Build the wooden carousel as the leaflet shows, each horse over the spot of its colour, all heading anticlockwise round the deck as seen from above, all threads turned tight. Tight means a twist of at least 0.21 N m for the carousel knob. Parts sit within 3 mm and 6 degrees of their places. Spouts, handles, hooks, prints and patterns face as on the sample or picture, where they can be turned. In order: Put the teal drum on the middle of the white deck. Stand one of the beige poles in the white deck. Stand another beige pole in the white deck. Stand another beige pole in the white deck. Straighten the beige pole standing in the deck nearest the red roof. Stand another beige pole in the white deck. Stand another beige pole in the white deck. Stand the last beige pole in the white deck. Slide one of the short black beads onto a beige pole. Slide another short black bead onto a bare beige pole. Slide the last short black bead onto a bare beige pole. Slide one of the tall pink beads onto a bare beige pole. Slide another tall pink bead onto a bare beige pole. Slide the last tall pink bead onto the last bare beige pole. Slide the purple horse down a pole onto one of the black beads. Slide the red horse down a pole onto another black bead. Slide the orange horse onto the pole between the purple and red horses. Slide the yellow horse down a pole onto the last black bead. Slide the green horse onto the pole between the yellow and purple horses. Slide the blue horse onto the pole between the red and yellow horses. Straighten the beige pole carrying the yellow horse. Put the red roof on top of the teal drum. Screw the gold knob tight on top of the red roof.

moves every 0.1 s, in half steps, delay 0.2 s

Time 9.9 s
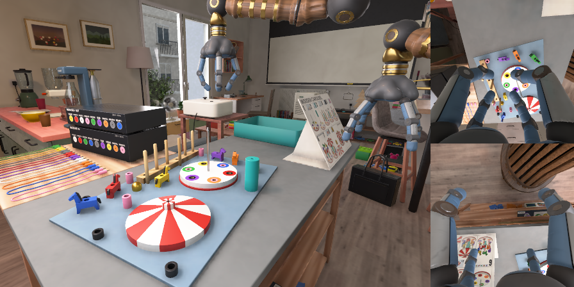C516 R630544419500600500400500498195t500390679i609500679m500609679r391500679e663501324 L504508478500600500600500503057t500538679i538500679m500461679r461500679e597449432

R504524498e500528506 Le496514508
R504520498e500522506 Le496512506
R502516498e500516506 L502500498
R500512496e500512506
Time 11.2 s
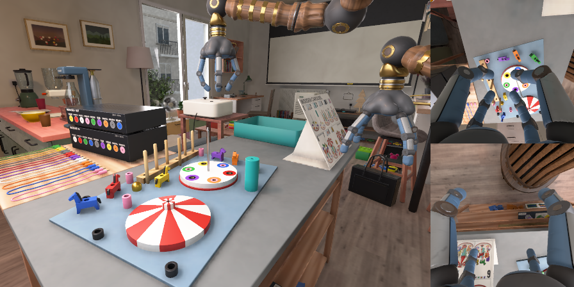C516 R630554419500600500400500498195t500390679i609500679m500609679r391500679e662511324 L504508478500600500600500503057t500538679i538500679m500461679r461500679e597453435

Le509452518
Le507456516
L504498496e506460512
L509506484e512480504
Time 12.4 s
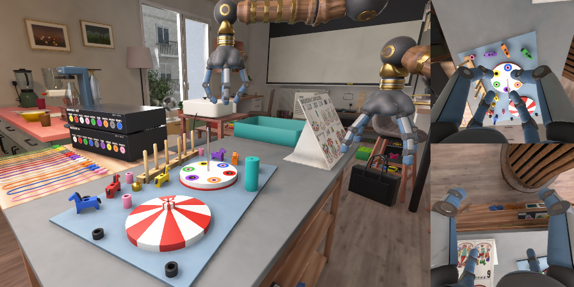C516 R630554419500600500400500498195t500390679i609500679m500609679r391500679e662512324 L510519460500600501600500502057t500538679i538500679m500461679r461500679e612446433

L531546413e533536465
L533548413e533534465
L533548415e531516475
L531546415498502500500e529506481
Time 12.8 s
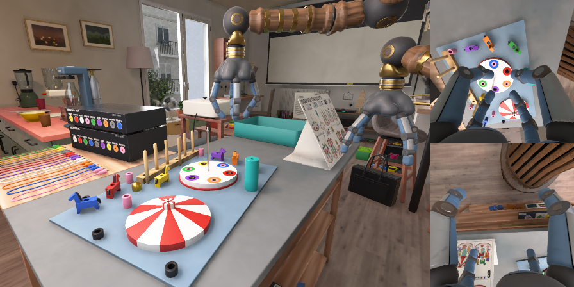C516 R630554419500600500400500498195t500390679i609500679m500609679r391500679e662511324 L518531439500600501600500501057t500538679i538500679m500461679r461500679e621453426

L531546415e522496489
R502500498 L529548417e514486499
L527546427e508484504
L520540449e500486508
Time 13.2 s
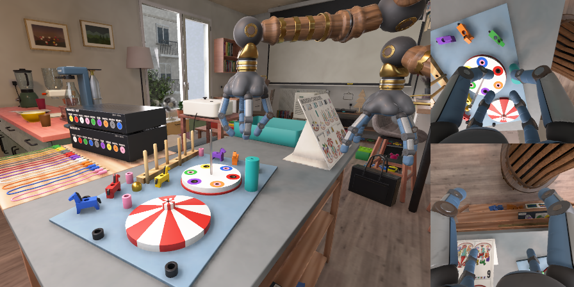C516 R630554419500600500400500498195t500390679i609500679m500609679r391500679e662512324 L524542421500600500600500500057t500538679i538500679m500461679r461500679e627455421

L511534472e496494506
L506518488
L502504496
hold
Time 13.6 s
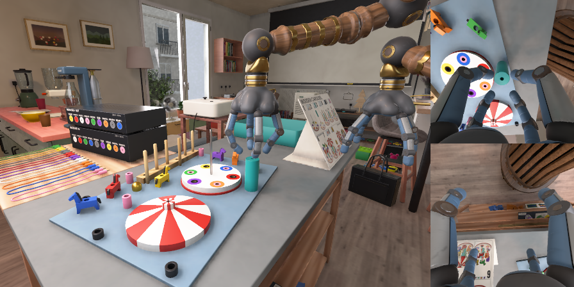C516 R630554419500600500400500498195t500390679i609500679m500609679r391500679e662512324 L528551409500600500600500500057t500538679i538500679m500461679r461500679e628453422

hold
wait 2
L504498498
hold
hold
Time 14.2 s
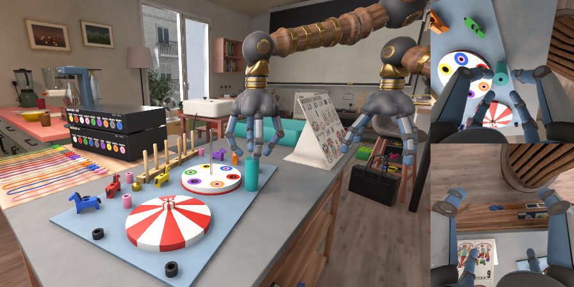C516 R630554419500600500400500498195t500390679i609500679m500609679r391500679e662512324 L529552409500600500600500500057t500538679i538500679m500461679r461500679e628453422

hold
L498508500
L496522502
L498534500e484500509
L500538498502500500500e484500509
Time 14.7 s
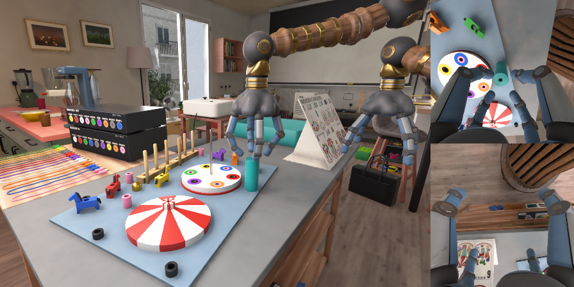C516 R630554419500600500400500498195t500390679i609500679m500609679r391500679e662512324 L529552409500600500600500500057t500538679i538500679m500461679r461500679e628454422

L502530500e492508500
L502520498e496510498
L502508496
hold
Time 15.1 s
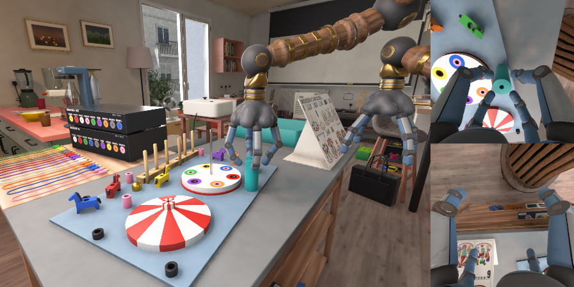C516 R630554419500600500400500498195t500390679i609500679m500609679r391500679e662511324 L528560410500600500600500500057t500538679i538500679m500461679r461500679e625455423

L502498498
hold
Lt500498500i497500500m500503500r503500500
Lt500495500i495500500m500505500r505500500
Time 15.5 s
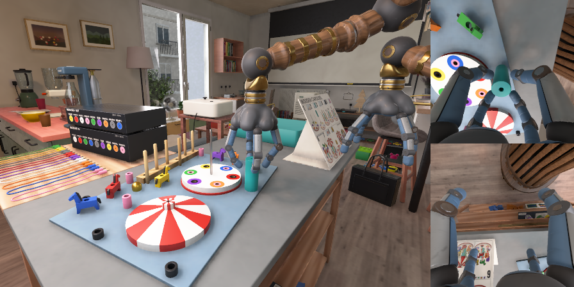C516 R630554419500600500400500498195t500390679i609500679m500609679r391500679e662512324 L528562409500600500600500500057t500538679i538500679m500461679r461500679e625456423

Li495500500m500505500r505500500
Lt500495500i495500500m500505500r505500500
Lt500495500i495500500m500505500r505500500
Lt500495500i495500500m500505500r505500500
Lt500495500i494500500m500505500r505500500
